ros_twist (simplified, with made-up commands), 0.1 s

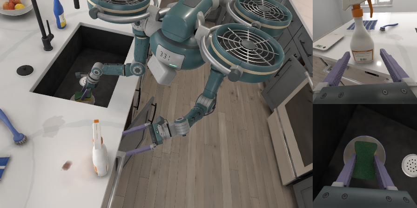R 219 -444 127, 29 -35 -89, -77 -63 0, 44. L 458 16 372, 64 -70 -30, -74 -67 0, 80. Camera 807 208 1131, -60 -19 -77, -47 87 15

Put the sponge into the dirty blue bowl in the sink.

right_twist: {linear: {x: 0.002, y: 0.000, z: -0.069}, angular: {x: 0.00, y: 0.00, z: 0.00}}
right_gripper: {position: 0.042}
left_twist: {linear: {x: 0.000, y: 0.000, z: 0.000}, angular: {x: 0.00, y: 0.00, z: 0.00}}
left_gripper: {position: 0.080}
